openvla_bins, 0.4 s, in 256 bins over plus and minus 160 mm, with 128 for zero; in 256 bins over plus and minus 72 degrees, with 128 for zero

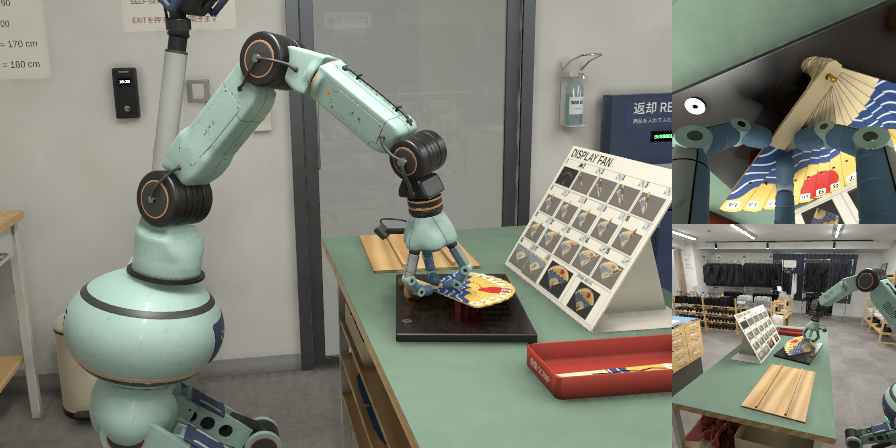R 182 119 1255, 17 93 31, 81 -32 50, 23, tips 0 -21 132, 16 10 131, -15 10 131. Base. Camera 452, -3 -97 -22

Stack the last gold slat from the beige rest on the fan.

128 128 128 128 128 128 35 128 128 129 129 128 129 128 128 128 128 128 128
